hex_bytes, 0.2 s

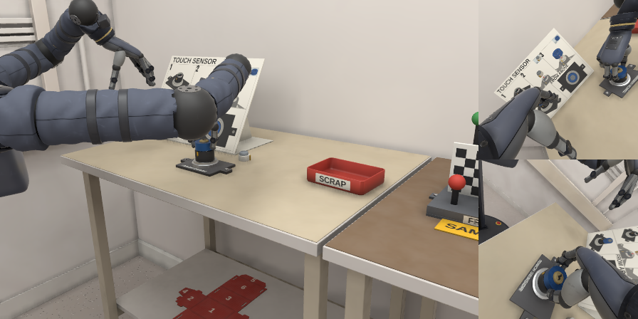R -102 293 1073, 1 100 0, -80 0 60, 42, tips 15 18 124, 25 74 125, 6 75 126, -10 42 56, -22 42 51. L -308 147 1199, 0 100 0, -82 0 -57, 96, tips 15 12 123, 21 -106 124, 4 -106 125, -13 -107 122, -28 -104 102. Base. Camera 1209, -1 30 95, 100 3 0

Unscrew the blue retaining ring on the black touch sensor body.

8017FD7FB7F57FA4A6B937F97E08077FE81380680281C807800800800800800800800800800800800800000800800800800800800800800800800800800800800800800800800
